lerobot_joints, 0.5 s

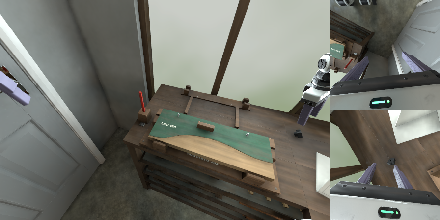R joints 57 60 -38 50 45 -98 -39, 442 -688 100, -14 -28 -95, -33 92 -23, 66. L joints -18 122 35 107 -63 83 -141, 430 351 337, 20 -1 -98, -11 99 -3, 128. Torso joints 378. Base. Head -9 46. Camera 150 -12 549, 69 -10 -72, -15 -99 0
{"right_j1.pos": 56.9, "right_j2.pos": 59.5, "right_j3.pos": -38.4, "right_j4.pos": 49.7, "right_j5.pos": 45.0, "right_j6.pos": -97.6, "right_j7.pos": -39.0, "right_grip.pos": 51, "left_j1.pos": -17.5, "left_j2.pos": 121.7, "left_j3.pos": 34.7, "left_j4.pos": 107.1, "left_j5.pos": -63.0, "left_j6.pos": 83.3, "left_j7.pos": -140.7, "left_grip.pos": 100, "t1.pos": 378.5, "forward.pos": 0.0, "left.pos": 0.0, "turn_left.pos": 0.0, "pan.pos": -8.5, "tilt.pos": 45.8}

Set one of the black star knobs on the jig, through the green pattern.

{"right_j1.pos": 50.2, "right_j2.pos": 66.8, "right_j3.pos": -35.1, "right_j4.pos": 53.5, "right_j5.pos": 59.5, "right_j6.pos": -94.9, "right_j7.pos": -75.8, "right_grip.pos": 51, "left_j1.pos": -17.5, "left_j2.pos": 121.7, "left_j3.pos": 34.7, "left_j4.pos": 107.1, "left_j5.pos": -63.0, "left_j6.pos": 83.3, "left_j7.pos": -140.7, "left_grip.pos": 100, "t1.pos": 378.5, "forward.pos": 0.0, "left.pos": 0.0, "turn_left.pos": 0.0, "pan.pos": -8.4, "tilt.pos": 45.8}
